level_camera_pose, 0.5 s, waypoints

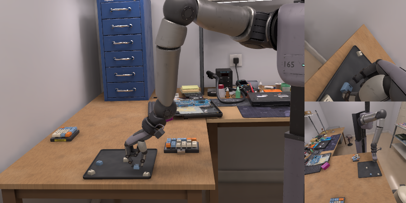R -71 424 1055, 0 100 1, -98 0 22, 6, tips 12 25 105, 14 50 106, 6 37 59, -8 34 52. Base. Camera 464, -1 21 98, 100 5 0
R482606514500600501402500522006t500500500i500500500m500500500r500500500 B500500500

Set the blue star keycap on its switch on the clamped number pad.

R492601531500600501456499590000t500503499i500496499
